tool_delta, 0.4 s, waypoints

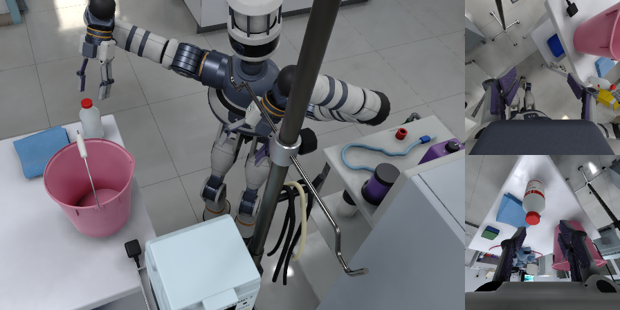R -322 870 892, -17 88 -44, 93 -1 -36, 60. L 89 819 661, -39 91 -10, -91 -37 16, 91. Camera 1966, 7 78 62, 100 -8 0

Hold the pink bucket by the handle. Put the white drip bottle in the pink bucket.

R504477502501493499500 L521601527466519480488
